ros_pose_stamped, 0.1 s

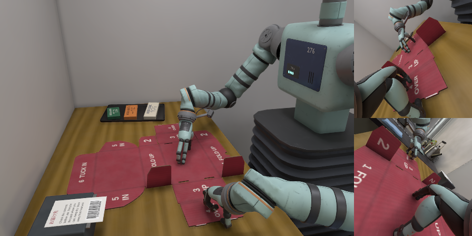R 448 -28 13, 2 2 -100, 46 89 3, 81, tips 14 -8 103, 18 86 105, 3 86 105. L 432 246 2, 6 -13 -99, -37 92 -14, 27, tips 12 -12 91, 13 -66 91, 5 -36 62. Base. Camera 620 700 481, -18 -90 -40, -98 19 0
right_pose: {position: {x: 0.4476, y: -0.0277, z: 0.0133}, orientation: {x: 0.237, y: 0.971, z: 0.012, w: 0.009}}
right_gripper: {position: 0.0806}
right_thumb: {thumb_x: 0.0142, thumb_y: -0.0078, thumb_z: 0.1030}
right_index: {index_x: 0.0178, index_y: 0.0861, index_z: 0.1053}
right_middle: {middle_x: 0.0028, middle_y: 0.0858, middle_z: 0.1051}
left_pose: {position: {x: 0.4324, y: 0.2460, z: 0.0018}, orientation: {x: -0.190, y: 0.979, z: -0.068, w: 0.016}}
left_gripper: {position: 0.0266}
left_thumb: {thumb_x: 0.0123, thumb_y: -0.0118, thumb_z: 0.0908}
left_index: {index_x: 0.0132, index_y: -0.0657, index_z: 0.0913}
left_middle: {middle_x: 0.0049, middle_y: -0.0364, middle_z: 0.0624}
base: {forward: 0.0000, left: 0.0000, turn_left: 0.000}

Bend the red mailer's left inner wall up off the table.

right_pose: {position: {x: 0.4474, y: -0.0291, z: 0.0026}, orientation: {x: 0.239, y: 0.971, z: 0.011, w: 0.004}}
right_gripper: {position: 0.0773}
right_thumb: {thumb_x: 0.0148, thumb_y: -0.0037, thumb_z: 0.1031}
right_index: {index_x: 0.0178, index_y: 0.0863, index_z: 0.1049}
right_middle: {middle_x: 0.0034, middle_y: 0.0866, middle_z: 0.1061}
left_pose: {position: {x: 0.4340, y: 0.2420, z: 0.0143}, orientation: {x: -0.190, y: 0.979, z: -0.069, w: 0.015}}
left_gripper: {position: 0.0253}
left_thumb: {thumb_x: 0.0136, thumb_y: -0.0127, thumb_z: 0.0909}
left_index: {index_x: 0.0132, index_y: -0.0657, index_z: 0.0912}
left_middle: {middle_x: 0.0049, middle_y: -0.0364, middle_z: 0.0623}
base: {forward: -0.0001, left: 0.0001, turn_left: 0.000}
